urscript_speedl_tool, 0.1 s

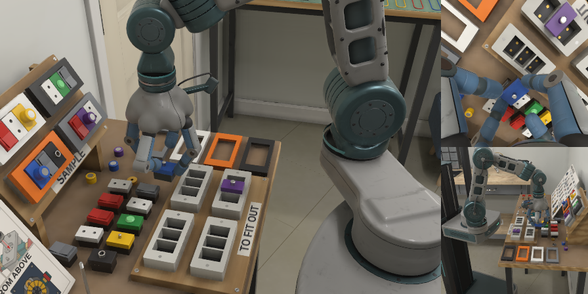R -100 513 668, 0 100 1, -30 1 -96, 48, tips 0 -33 129, 28 0 159, 0 34 127, -28 0 159. Base. Camera 1453, 0 58 81, 100 0 0

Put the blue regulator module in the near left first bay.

speedl(in_tool([0.163, 0.168, 0.004, -0.05, 0.05, -0.12]), a=5)
rq_move(179)
set_thumb([0.000, 0.000, 0.000])
set_index([0.000, 0.000, 0.000])
set_middle([0.000, 0.000, 0.000])
set_ring([0.000, 0.000, 0.000])
set_base([0.000, 0.000, 0.00])
